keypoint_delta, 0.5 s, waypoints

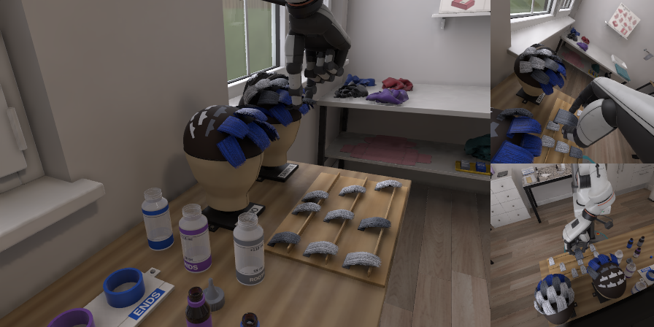R 121 166 742, -7 100 0, 57 4 82, 18, tips 21 39 176, 22 93 177, 9 64 89, -15 60 80, -31 60 72. Base. Camera 449, -2 39 92, 100 4 0

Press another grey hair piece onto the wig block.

R414475517473484467449493442t501512497i502488497m500500500r500500500l501500500 B500500500
